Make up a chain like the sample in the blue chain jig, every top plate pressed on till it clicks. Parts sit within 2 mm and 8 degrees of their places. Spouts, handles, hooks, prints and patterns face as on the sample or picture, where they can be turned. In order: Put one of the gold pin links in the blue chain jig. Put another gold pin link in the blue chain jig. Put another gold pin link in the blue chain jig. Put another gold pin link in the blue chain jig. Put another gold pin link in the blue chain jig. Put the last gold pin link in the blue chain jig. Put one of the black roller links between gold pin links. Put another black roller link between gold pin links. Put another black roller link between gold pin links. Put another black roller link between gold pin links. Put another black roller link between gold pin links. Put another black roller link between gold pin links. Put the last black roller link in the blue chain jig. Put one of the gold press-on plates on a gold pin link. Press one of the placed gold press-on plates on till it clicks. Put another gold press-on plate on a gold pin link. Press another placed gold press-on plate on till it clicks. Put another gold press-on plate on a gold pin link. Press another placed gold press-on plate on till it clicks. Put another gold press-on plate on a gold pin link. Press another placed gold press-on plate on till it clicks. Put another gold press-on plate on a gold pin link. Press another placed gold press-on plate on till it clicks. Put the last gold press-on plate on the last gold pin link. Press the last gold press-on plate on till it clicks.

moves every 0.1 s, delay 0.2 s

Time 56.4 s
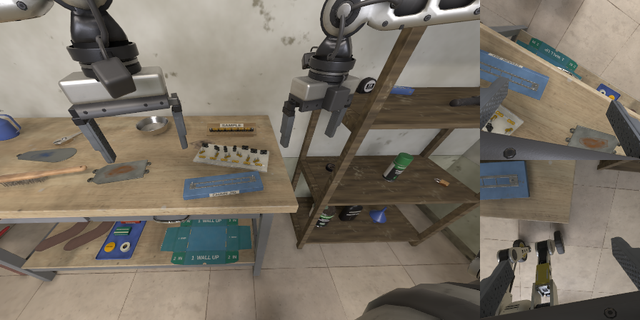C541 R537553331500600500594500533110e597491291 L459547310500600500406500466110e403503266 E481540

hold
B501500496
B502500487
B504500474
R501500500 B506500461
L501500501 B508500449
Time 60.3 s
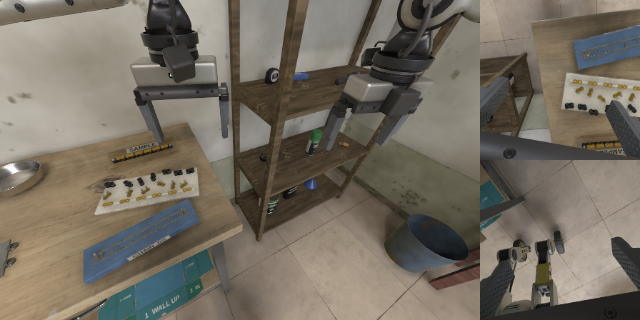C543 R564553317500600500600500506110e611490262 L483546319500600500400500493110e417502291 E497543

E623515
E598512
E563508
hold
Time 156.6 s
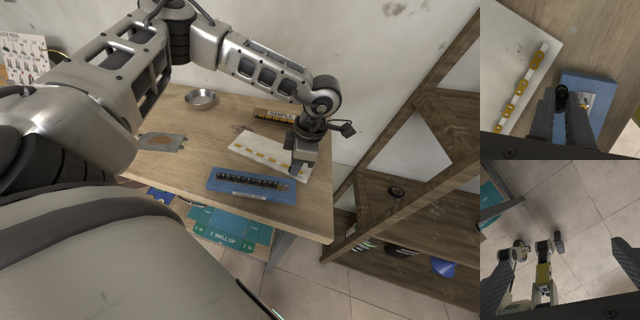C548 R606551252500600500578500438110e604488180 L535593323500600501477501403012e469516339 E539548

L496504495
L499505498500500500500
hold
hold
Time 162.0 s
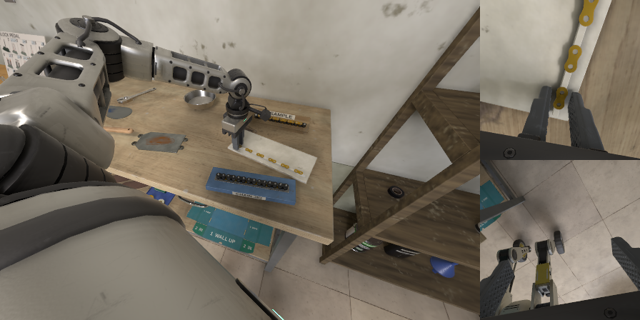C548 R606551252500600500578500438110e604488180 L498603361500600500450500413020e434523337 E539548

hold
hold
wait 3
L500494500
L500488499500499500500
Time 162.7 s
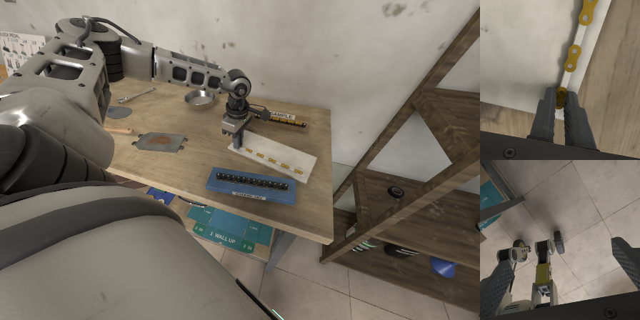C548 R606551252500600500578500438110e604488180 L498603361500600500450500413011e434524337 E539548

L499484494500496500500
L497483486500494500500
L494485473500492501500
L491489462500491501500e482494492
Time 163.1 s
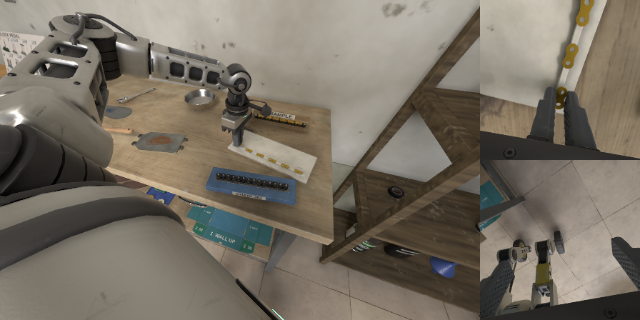C548 R606551252500600500578500438110e604488180 L497599360500600500453501412011e432522337 E539548

L489495454500491500500
L489499451499491500500
L489502453499491500500
L490504458499491500500
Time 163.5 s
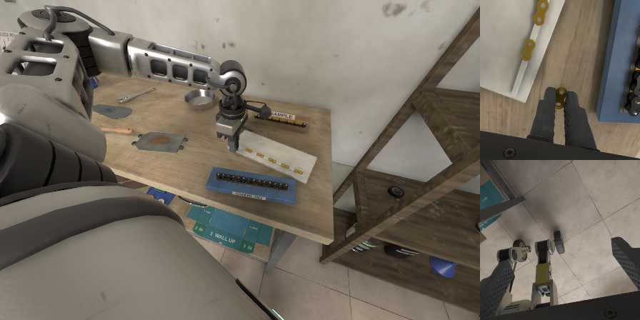C548 R606551252500600500578500438110e604488180 L494594345500600501464501407011e425521333 E539548

L493505469499491500500
L496504481500493500500
L498504491500496500500
L499504497
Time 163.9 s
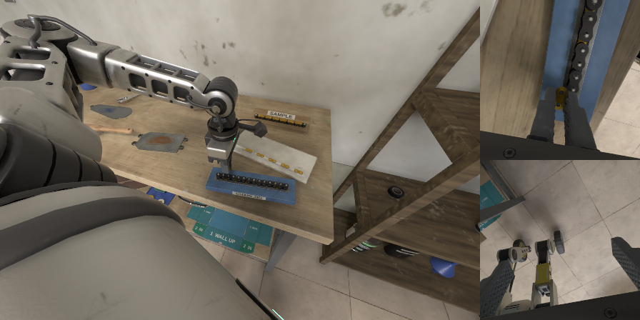C548 R606551252500600500578500438110e604488180 L490595327500600500478500403011e420523331 E539548

L500503500
hold
hold
hold
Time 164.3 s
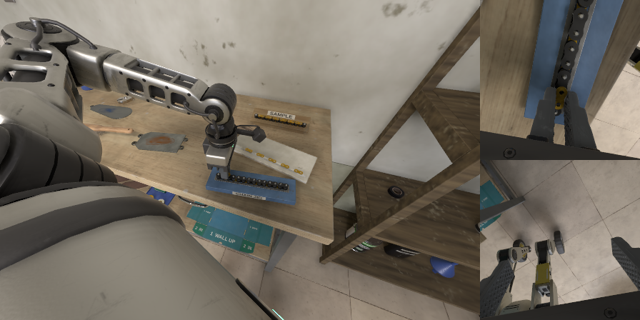C548 R606551252500600500578500438110e604488180 L489597324500600500481500402011e420523331 E539548

L500501500
hold
L500502500
L500502500
L500502500
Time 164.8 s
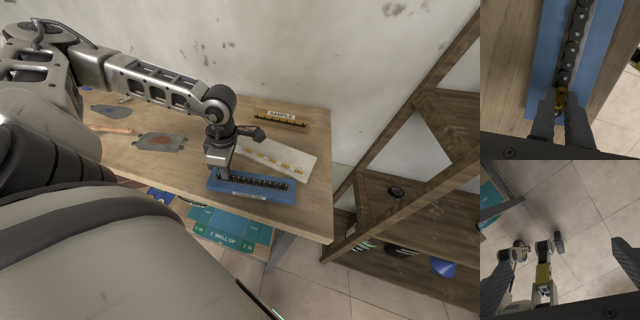C548 R606551252500600500578500438110e604488180 L489597324500600500481500402011e420524331 E539548

L500502500
hold
hold
hold
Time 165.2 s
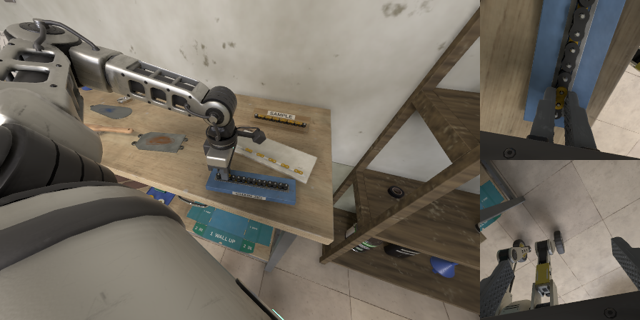C548 R606551252500600500578500438110e604488180 L489598324500600500481500402011e420524331 E539548

L500500500500500500510
L500500500500500500505
hold
hold
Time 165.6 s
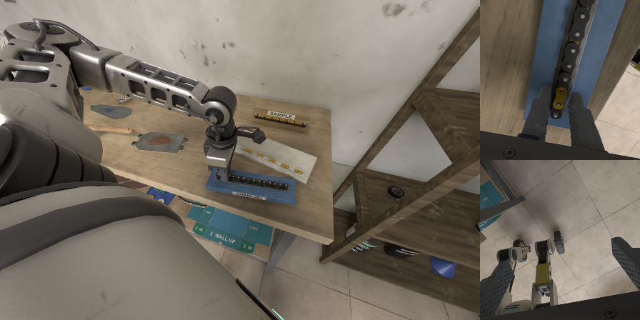C548 R606551252500600500578500438110e604488180 L489598324500600500481500402021e420524331 E539548

hold
L500497500
L500495500
L500496500
hold
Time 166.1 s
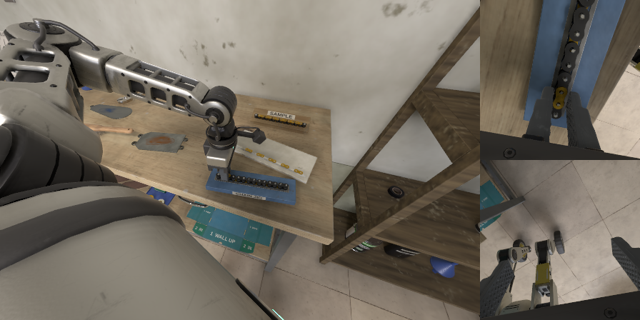C548 R606551252500600500578500438110e604488180 L489598324500600500481500402016e420524331 E539548

hold
L500500500500500500492
hold
hold
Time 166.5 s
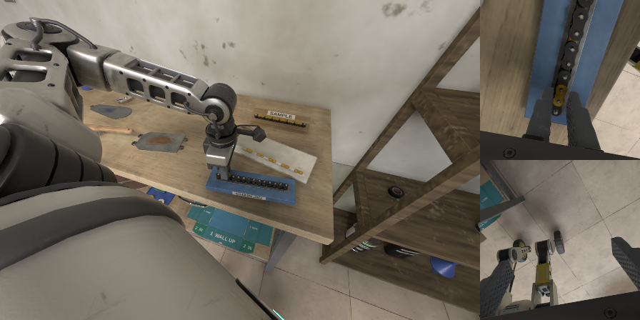C548 R606551252500600500578500438110e604488180 L489596324500600500481500402016e420524331 E539548

L500502500
L500504500
L500506501
L500510500
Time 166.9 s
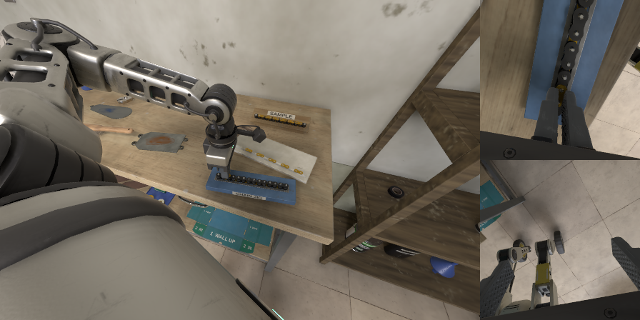C548 R606551252500600500578500438110e604488180 L489597324500600500481500402006e420524331 E539548

L500514500
L500517501e506500503
L500518501e506500503
Le504505502
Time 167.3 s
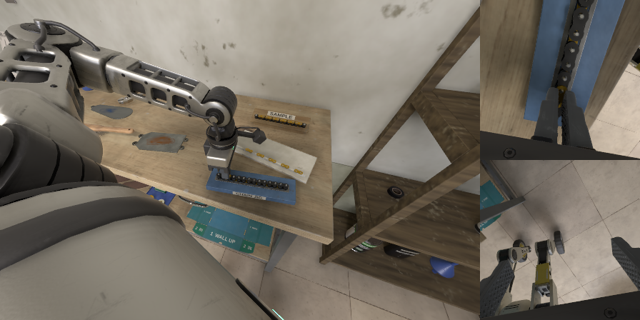C548 R606551252500600500578500438110e604488181 L489598325500600501481501402006e420524332 E539548

hold
hold
L500517501
L500507501
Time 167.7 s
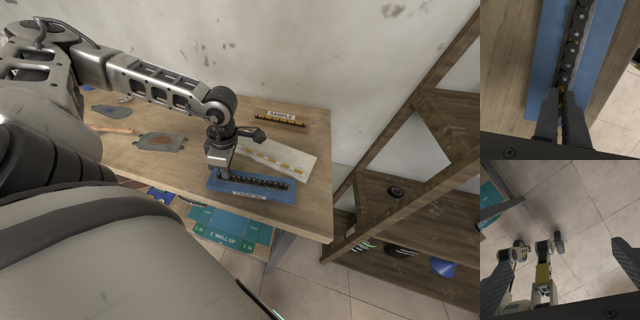C548 R606551252500600500578500438110e604488181 L489598325500600501481501402006e421523332 E539548

L500497501499500500516
L503492506499503500500
L507491511500507500500
L513494522500509499500
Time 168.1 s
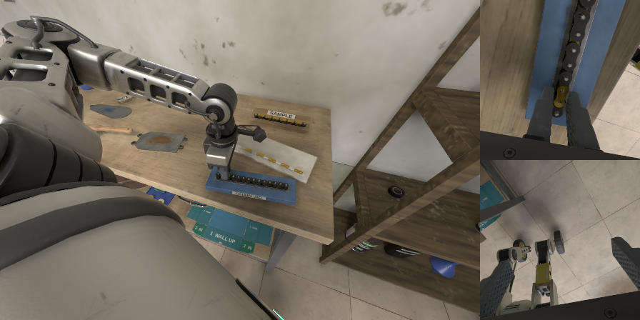C548 R606551252500600500578500438110e604488180 L489596325500600500480500402022e420523331 E539548

L519497533500510499500
L523501539500510500500e524490511
L524504541500510500500
L523508540501511500500
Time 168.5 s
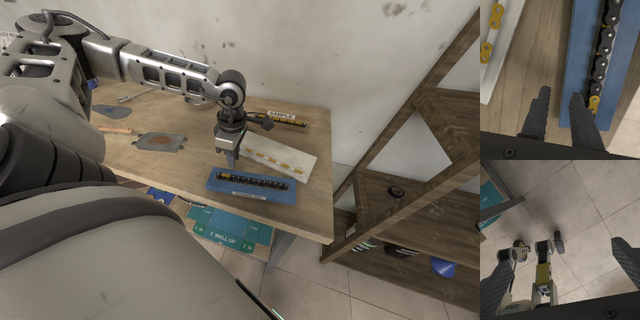C548 R606551252500600500578500438110e604488180 L496594336500600500467500406022e425521333 E539548

L520512535500511500500
L515511526500509500500
L509507516501508500500
L504503507
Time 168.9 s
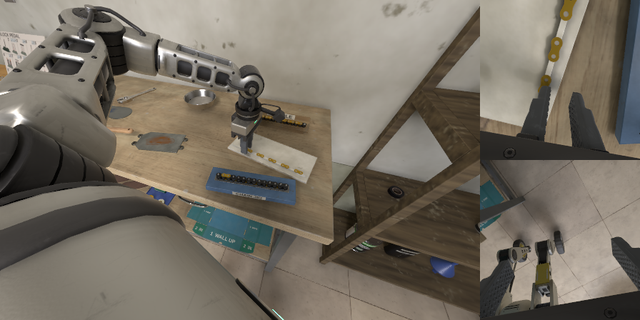C548 R606551252500600500578500438110e604488180 L505598352500600499452499412022e437520338 E539548

L501501502
hold
hold
L499505500
L499509500
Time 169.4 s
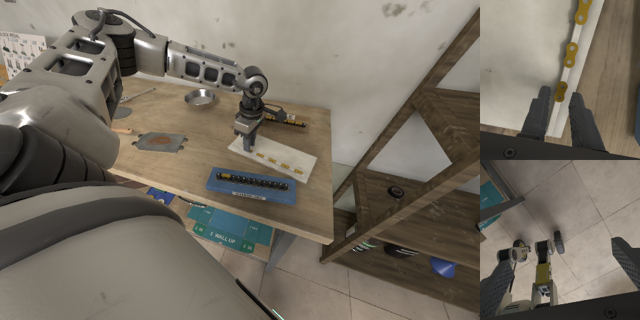C548 R606551252500600500578500438110e604488180 L507599355500600500447500415022e441521339 E539548

L500509499
L500507499
L500504500
hold
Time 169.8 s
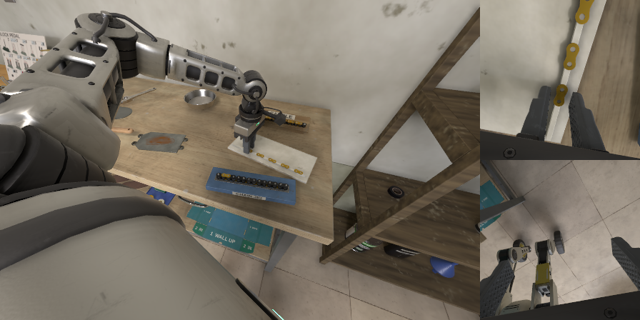C548 R606551252500600500578500438110e604488180 L507602355500600500448500415022e441522339 E539548

hold
L500500500500500500478
hold
hold
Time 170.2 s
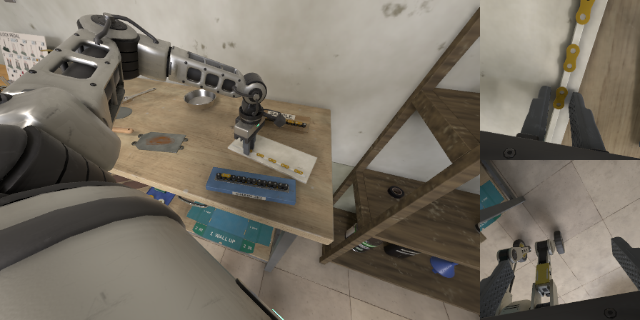C548 R606551252500600500578500438110e604488180 L507603355500600500448500415022e441523339 E539548

hold
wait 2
L500494500
L500488499
L498484494500497500500
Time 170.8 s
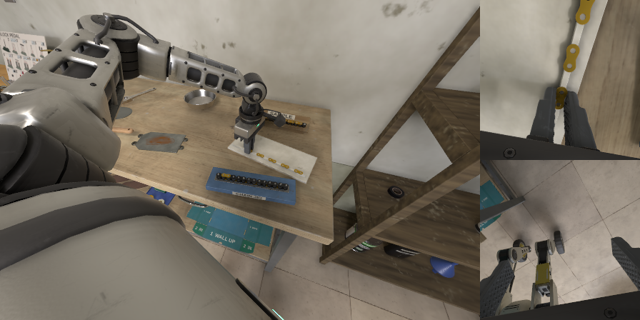C548 R606551252500600500578500438110e604488180 L507603355500600500448500415011e441523339 E539548

L496483488500493500500
L492485477500491500500
L489489466499490500500e483492494
L487495460499490500500
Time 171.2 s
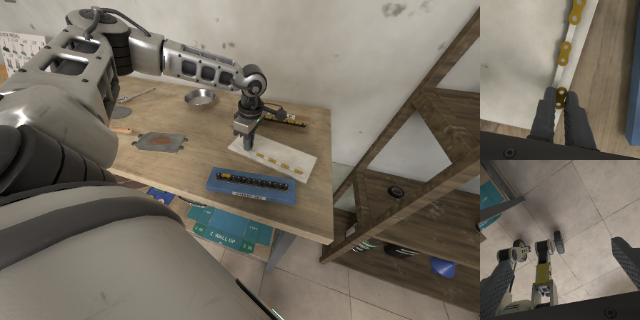C548 R606551252500600500578500438110e604488180 L506597353500600501452500412011e438521339 E539548

L486499457500490500500
L486502458500490500500
L488504463499490500500
L491505473499490500500
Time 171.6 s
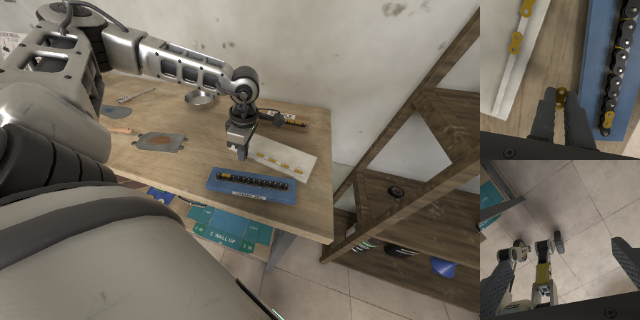C548 R606551252500600500578500438110e604488180 L501594336500600501466501406011e431519336 E539548

L495504484500492500500
L498504492500496500500
L499505498
hold
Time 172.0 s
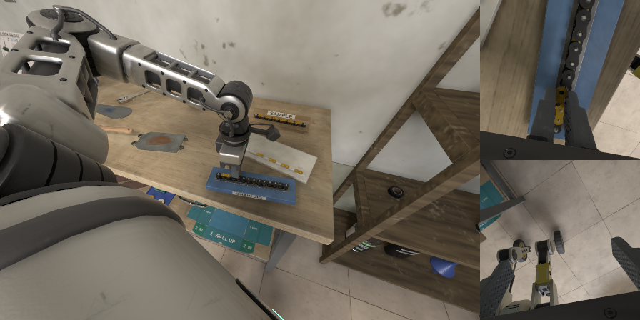C548 R606551252500600500578500438110e604488180 L497595324500600501479501402011e428520335 E539548

hold
hold
L501501500
L501501500500499500500
L500502500
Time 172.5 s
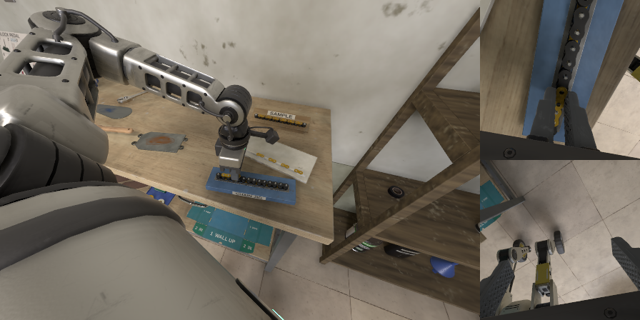C548 R606551252500600500578500438110e604488180 L496597323500600500480500402011e428521335 E539548

L500502500
L500502500
hold
L500501500
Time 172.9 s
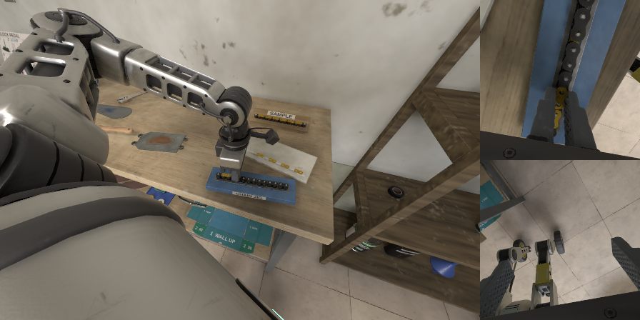C548 R606551252500600500578500438110e604488180 L497597323500600500481500402011e429521335 E539548

hold
hold
L500500500500500500510
L500500500500500500505
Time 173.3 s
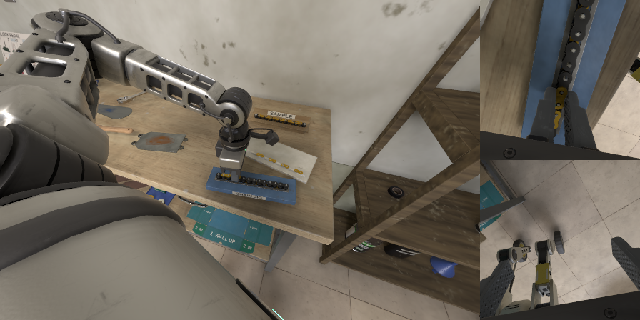C548 R606551252500600500578500438110e604488180 L496598323500600500481500402011e429521335 E539548

hold
hold
hold
L500498500
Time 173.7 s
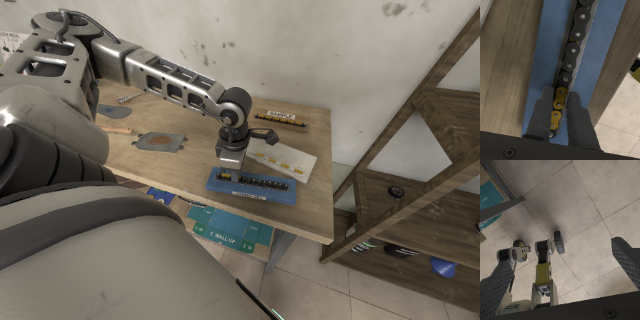C548 R606551252500600500578500438110e604488180 L496598323500600500481500402016e429521335 E539548

L501495500
hold
hold
hold
L499500500500500500492
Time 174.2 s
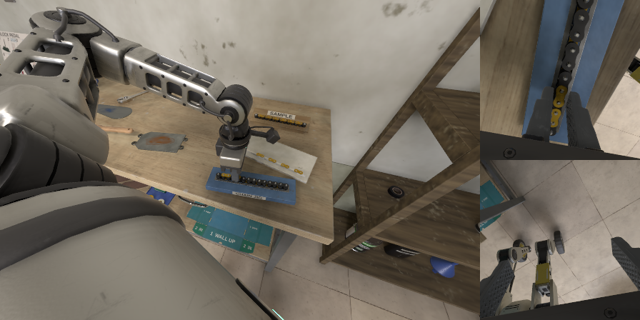C548 R606551252500600500578500438110e604488180 L497596323500600500481500402016e428521335 E539548

hold
hold
hold
hold
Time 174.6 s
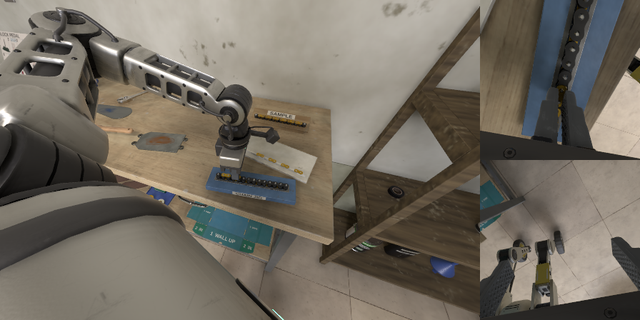C548 R606551252500600500578500438110e604488180 L496596323500600500481500402006e428521335 E539548

L500502500
L500505500
L500509500
L500512500
L500516500e506503502
L500519500e506502503
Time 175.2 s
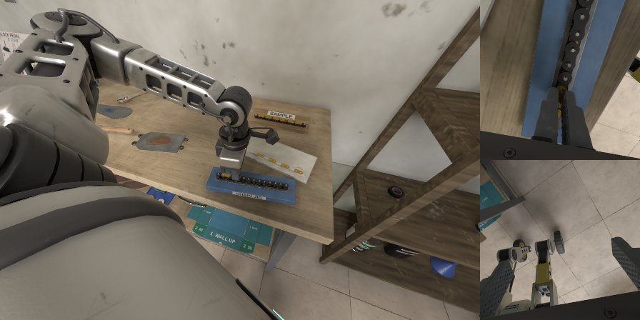C548 R606551252500600500578500438110e604488181 L497597323500600501481501402006e429521336 E539548

hold
hold
hold
hold
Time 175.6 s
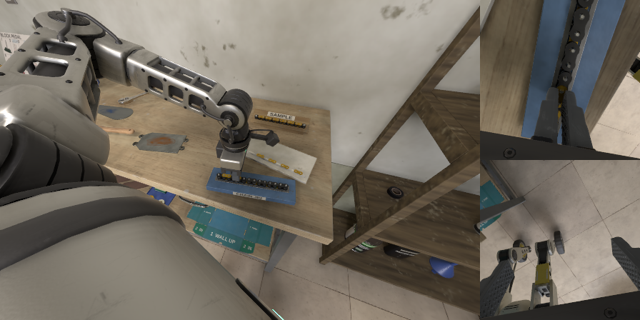C548 R606552252500600500578500438110e605488181 L497598324501600501481502402006e430521336 E539548

L500507500
L500497501499501500516
L503492505499503500500
L508491509500506500500
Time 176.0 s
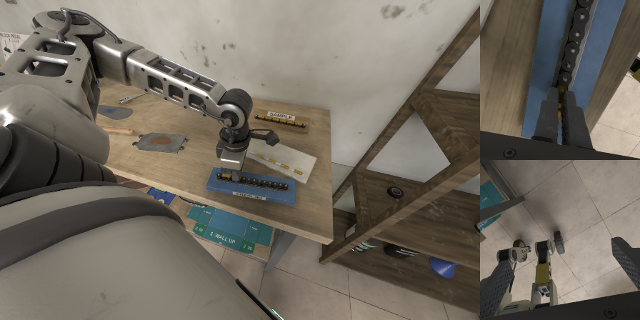C548 R606552252500600500578500438110e604488181 L497598323500600501481501402006e429521336 E539548

L515493519500508500500
L521497528500509500500
L525501533500509500500
L526504535500509500500
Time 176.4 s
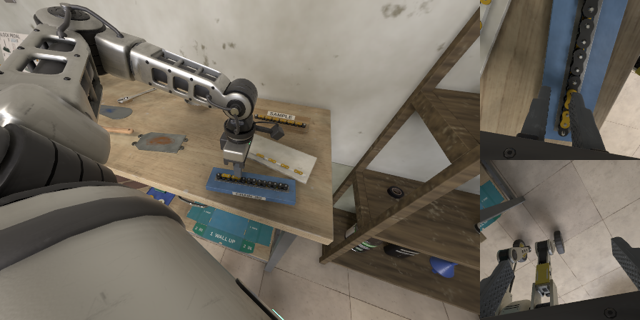C548 R606551252500600500578500438110e604488180 L500595328500600500473500404022e432520336 E539548

L526509534500509500500e528501507
L523512530500509499500e526501505
L516510522501508499500
L510506514501507500500
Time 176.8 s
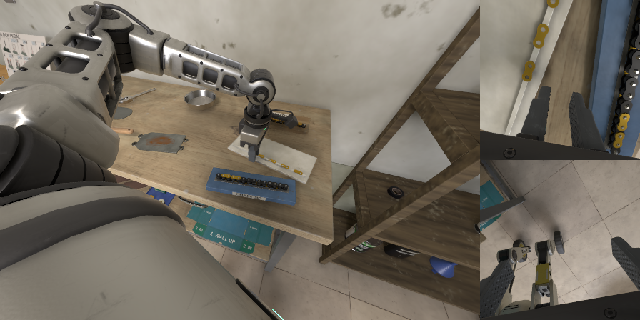C548 R606551252500600500578500438110e604488180 L510596341499600500462500408022e443520339 E539548

L505503506500504500500
hold
hold
hold
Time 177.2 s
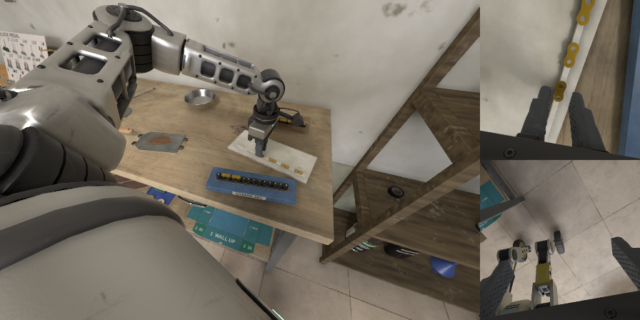C548 R606551252500600500578500438110e604488180 L516599349500600500451500413022e449520340 E539548

hold
L500505501
L499510501500499500500
L499510500
L500506500
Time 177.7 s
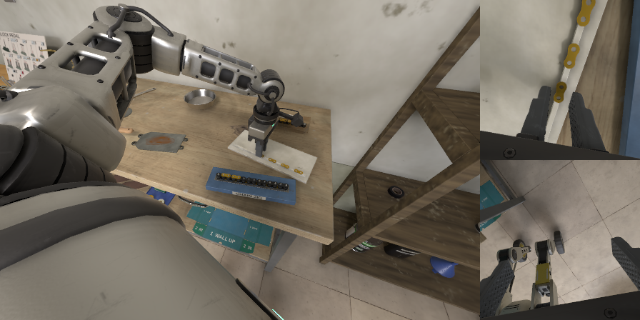C548 R606551252500600500578500438110e604488180 L516600349500600500451500413022e449520341 E539548

L500503500
hold
hold
L500500500500500500478
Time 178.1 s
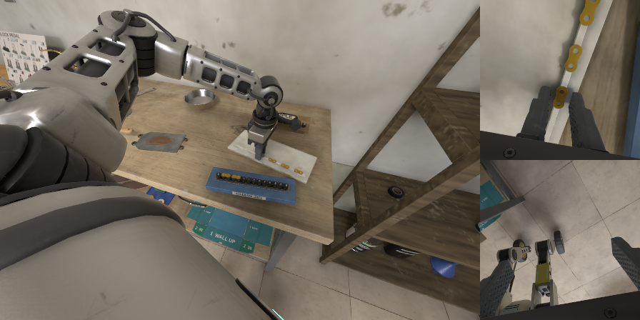C548 R606551252500600500578500438110e604488180 L516603349500600500452500412022e450522341 E539548

hold
hold
hold
hold
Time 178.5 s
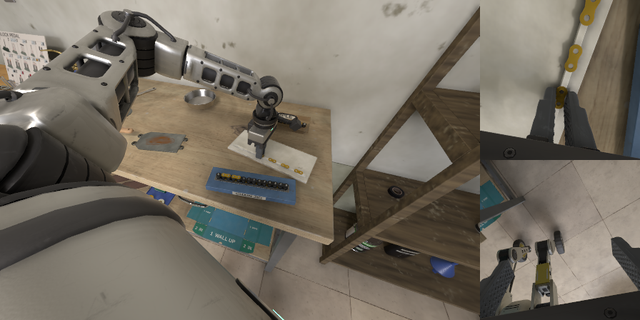C548 R606551252500600500578500438110e604488180 L516603349500600500452500412011e450522341 E539548

hold
L500494500
L500488499
L497484493500496500500
L493483485500492500500
L487486471500490500500
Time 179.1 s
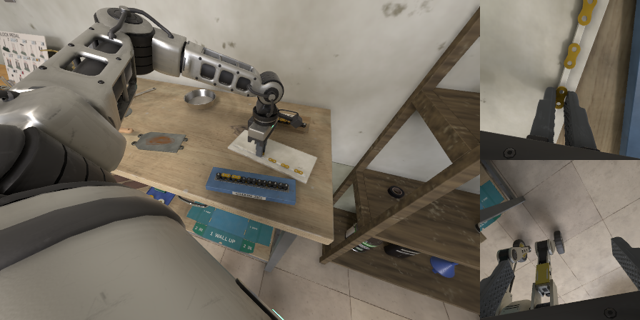C548 R606551252500600500578500438110e604488180 L516599349500600500452500412011e449521341 E539548

L482491459500489500500
L479497453500489500500
L480501455500489500500e486497496
L485503466499489501500
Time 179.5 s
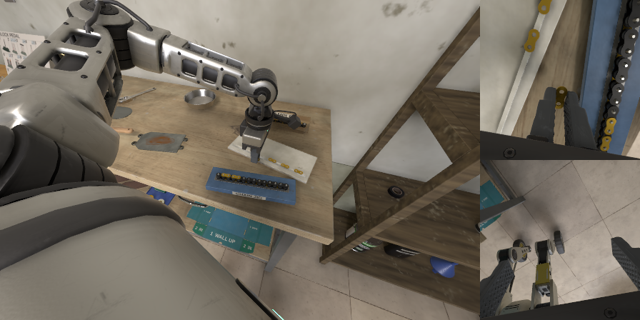C548 R606551252500600500578500438110e604488180 L511594337500600500465500406011e442518339 E539548

L491504479499491501500
L495505491500495500500
L498505498
hold
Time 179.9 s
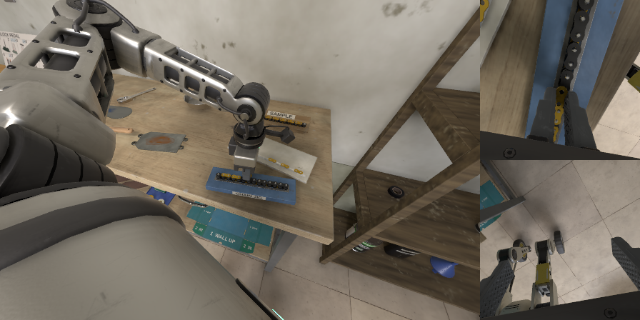C548 R606551252500600500578500438110e604488180 L504595322500600500480500402011e438518338 E539548

hold
hold
L501501500
L501502500
L500502500
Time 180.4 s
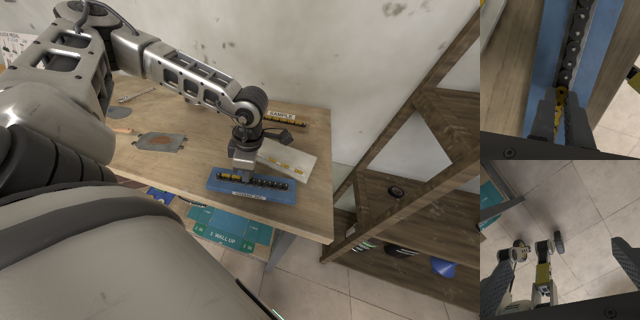C548 R606551252500600500578500438110e604488180 L504596322500600501481501402011e437518338 E539548

L500502500
L500502499
L500503499
hold
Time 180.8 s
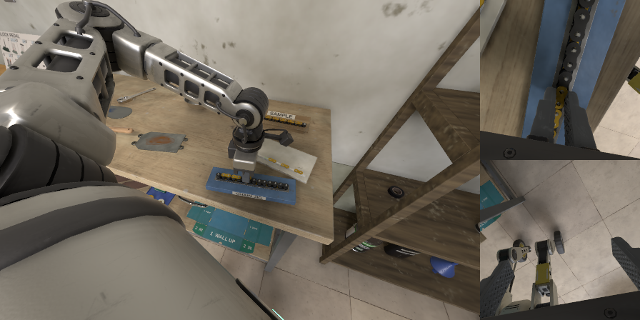C548 R606551252500600500578500438110e604488180 L504597322500600501481501402011e438519338 E539548

hold
L500500500499500500500
L500498500
L500497500
hold
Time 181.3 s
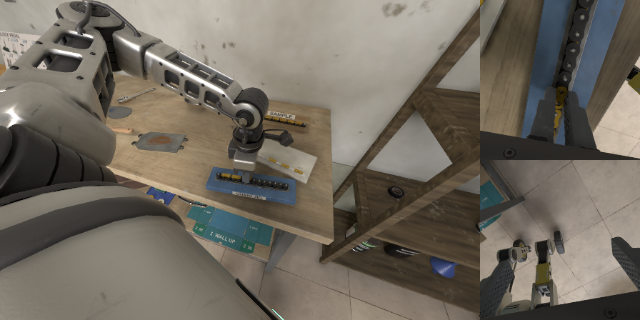C548 R606551252500600500578500438110e604488180 L504597321500600500481500402011e438519338 E539548

hold
hold
L500501500
L500502500
L500503500
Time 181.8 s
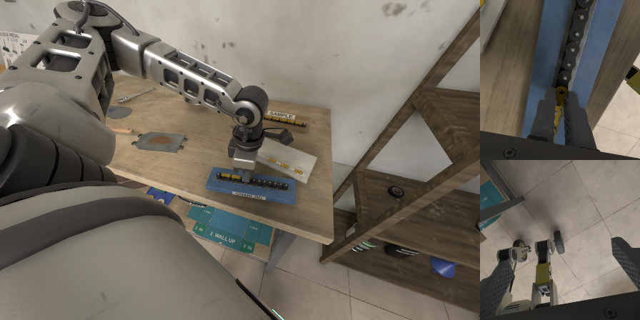C548 R606551252500600500578500438110e604488180 L504596321500600500481500402011e437518338 E539548

L500503500
L500502500
L500502500
hold
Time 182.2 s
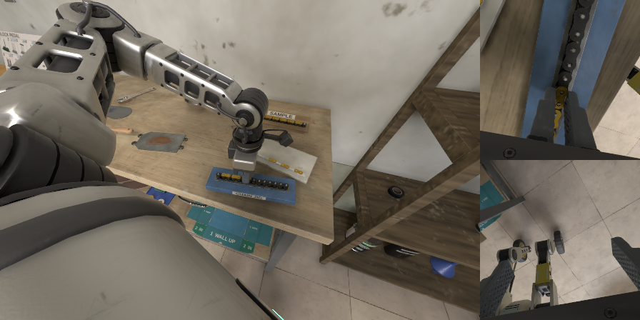C548 R606551252500600500578500438110e604488180 L504597321500600500481500402011e438519338 E539548

hold
hold
L500501500500500500510
L500501500500500500505
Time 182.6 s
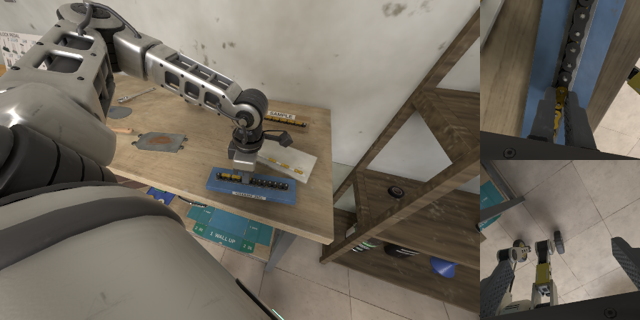C548 R606551252500600500578500438110e604488180 L504598321500600500481500402011e438519338 E539548

hold
hold
L500498500
L501496500
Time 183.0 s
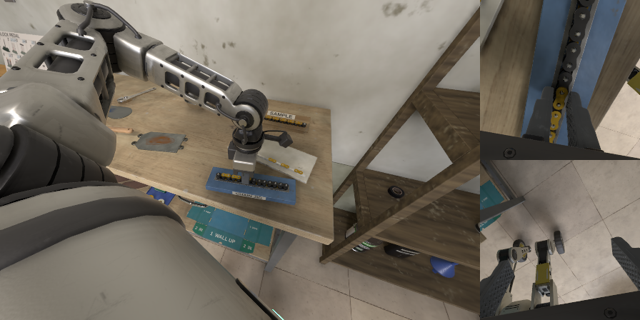C548 R606551252500600500578500438110e604488180 L504598321500600500481500402016e438519338 E539548

L501495500
L500497500
hold
hold
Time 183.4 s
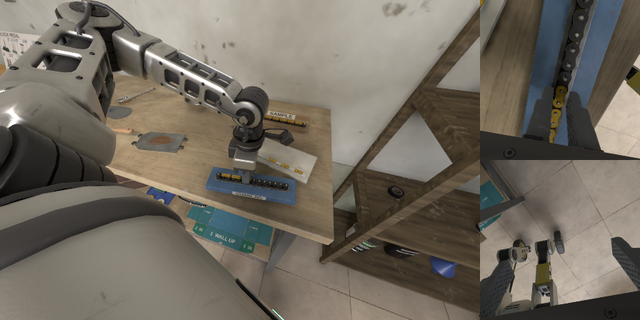C548 R606551252500600500578500438110e604488180 L504596321500600500481500402016e438519338 E539548

L500500500500500500492
hold
hold
hold
hold
